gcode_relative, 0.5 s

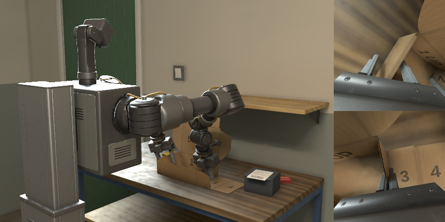R 609 -115 17, 35 1 -94, 3 -100 0, 3. L 591 127 43, 36 -11 -93, 33 -91 24, 60. Base. Camera -758 -1097 598, 73 66 -17, 67 -74 -1

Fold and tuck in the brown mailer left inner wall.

T1 G91 G1 X0.0 Y0.0 Z0.0 A0.0 B0.0 C0.0 S17.7
T2 G91 G1 X13.1 Y-10.6 Z2.7 A13.1 B-6.2 C-17.2 S7.8
M100 (base) -0.1 0.0 0.1
